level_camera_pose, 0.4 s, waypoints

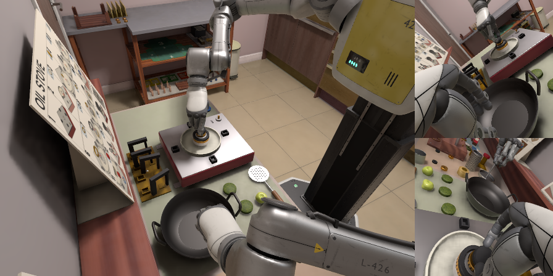R -13 575 638, 3 100 -5, -8 -5 -100, 16, tips 16 29 122, 17 73 124, 7 49 67, -11 46 60. L 27 541 246, -9 98 18, 42 20 -88, 26, tips 15 -30 134, 25 -71 135, 7 -72 135, -11 -43 71. Base. Camera 699, 1 69 72, 100 -1 0
R497644410503600495492495400016t500500500i500500500m500500500r500500500 L507635312491598518542520412026t500500500i500500500m500500500r500500500 B500500500

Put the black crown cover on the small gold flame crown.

R497644410503600495492495400001t503510498i502489496m500499500 L507635312491598518543520412026
